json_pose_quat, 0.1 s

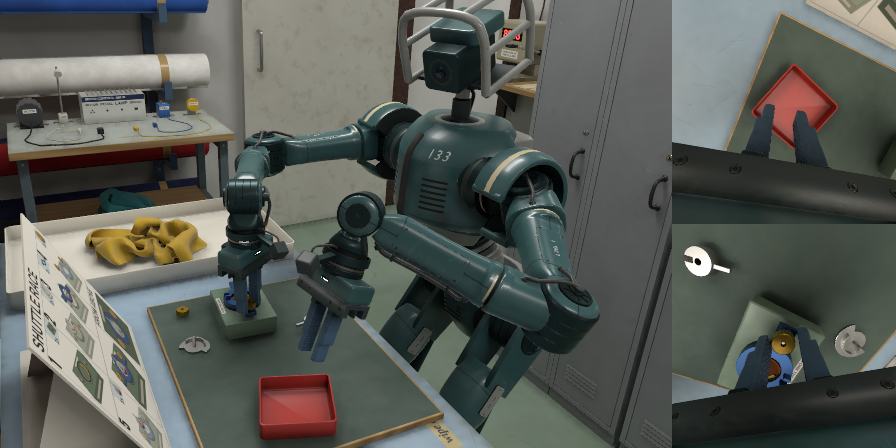R 504 22 79, -1 1 -100, 83 56 0, 31. L 508 296 148, 37 5 -93, 15 -99 1, 22. Base. Camera 848 957 659, -45 -80 -39, -88 48 3
{"right": {"position": [0.504, 0.022, 0.079], "rotation": [0.006, -0.468, -0.884, -0.003], "gripper": 0.031}, "left": {"position": [0.508, 0.296, 0.148], "rotation": [0.011, -0.979, -0.072, -0.190], "gripper": 0.022}, "base": [0.000, 0.000, 0.000]}

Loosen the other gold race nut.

{"right": {"position": [0.504, 0.021, 0.079], "rotation": [0.005, -0.663, -0.749, -0.005]}}
